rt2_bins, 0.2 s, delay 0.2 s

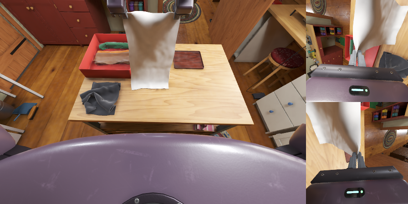R 601 -93 382, 58 0 -82, 82 0 58, 5. L 602 110 383, 58 0 -82, -82 0 -58, 4. Base. Head 0 63. Camera 99 0 603, 46 0 -89, 0 -100 0

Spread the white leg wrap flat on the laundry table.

0 144 125 152 128 116 128 245 145 125 152 128 116 128 245 128 128 128 128 128
